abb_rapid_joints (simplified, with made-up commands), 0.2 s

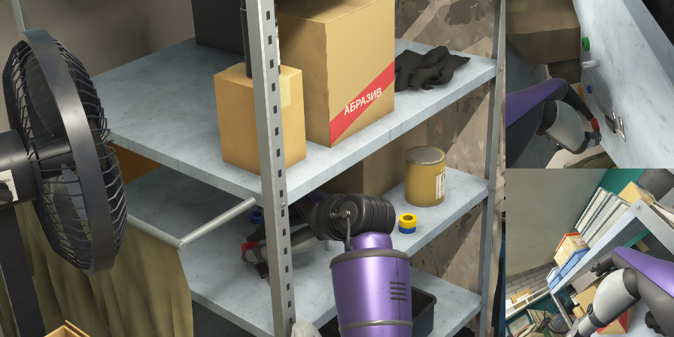R joints 98 36 -38 141 -137 69 -46, 469 0 581, 18 98 -2, 89 -15 43, 168, tips 26 -18 216, 37 182 218, 7 183 219, -22 184 213, -49 181 180. L joints 47 36 -26 123 29 -76 -41, 863 324 53, 79 37 -50, -42 91 0, 18, tips 26 -51 217, 27 -114 219, 11 -77 118, -17 -73 105, -38 -71 95. Torso joints 429. Camera -22 1513 1040, 52 -71 -47, -83 -55 -8
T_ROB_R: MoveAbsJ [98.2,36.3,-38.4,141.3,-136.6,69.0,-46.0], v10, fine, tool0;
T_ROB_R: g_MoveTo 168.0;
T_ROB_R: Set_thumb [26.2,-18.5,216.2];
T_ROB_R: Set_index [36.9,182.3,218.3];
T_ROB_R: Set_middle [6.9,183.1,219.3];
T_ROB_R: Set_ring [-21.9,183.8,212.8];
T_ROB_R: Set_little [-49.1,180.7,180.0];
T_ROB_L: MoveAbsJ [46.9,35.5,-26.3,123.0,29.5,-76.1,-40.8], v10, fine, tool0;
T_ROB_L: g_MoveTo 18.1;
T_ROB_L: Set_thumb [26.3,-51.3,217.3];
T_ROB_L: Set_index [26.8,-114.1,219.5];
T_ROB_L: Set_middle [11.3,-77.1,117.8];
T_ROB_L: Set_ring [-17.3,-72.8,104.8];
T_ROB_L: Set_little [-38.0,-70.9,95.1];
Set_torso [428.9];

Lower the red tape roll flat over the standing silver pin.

T_ROB_R: MoveAbsJ [98.4,36.3,-38.4,141.2,-136.6,69.2,-45.9], v10, fine, tool0;
T_ROB_L: MoveAbsJ [46.5,37.4,-24.5,125.9,39.7,-74.6,-45.2], v300, fine, tool0;
T_ROB_L: g_MoveTo 3.2;
T_ROB_L: Set_thumb [26.4,-54.6,216.9];
T_ROB_L: Set_index [26.8,-109.7,218.9];
T_ROB_L: Set_middle [11.1,-77.2,118.3];
T_ROB_L: Set_ring [-17.4,-73.1,104.5];
T_ROB_L: Set_little [-37.3,-70.5,95.6];
Set_torso [427.9];
